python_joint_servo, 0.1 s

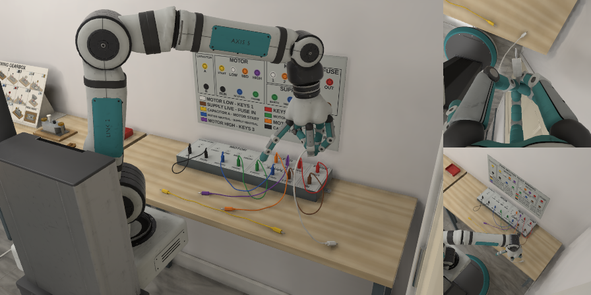R joints 50 -2 105 -2 70 73, 354 -357 340, 6 -11 -99, -54 -84 6, 0, tips 0 -6 133, 10 -3 148, 5 3 134, -6 5 135, -112 -36 129. Torso joints 604. Base. Camera -489 -626 814, 75 47 -46, 50 -86 -5
arm.servo_j([0.868, -0.027, 1.830, -0.029, 1.218, 1.283])
arm.gripper.move(0.000)
arm.move_thumb(0.000, -0.006, 0.133)
arm.move_index(0.010, -0.003, 0.148)
arm.move_middle(0.005, 0.003, 0.134)
arm.move_ring(-0.006, 0.005, 0.135)
arm.move_little(-0.112, -0.036, 0.129)
torso.move(0.604)
base.move(0.000, 0.000, 0.000)

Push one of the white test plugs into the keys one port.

arm.servo_j([0.831, -0.183, 1.994, -0.038, 1.202, 1.217])
arm.gripper.move(0.009)
arm.move_thumb(0.000, 0.013, 0.116)
arm.move_index(0.006, -0.002, 0.146)
arm.move_middle(-0.007, -0.010, 0.118)
arm.move_ring(0.008, -0.011, 0.119)
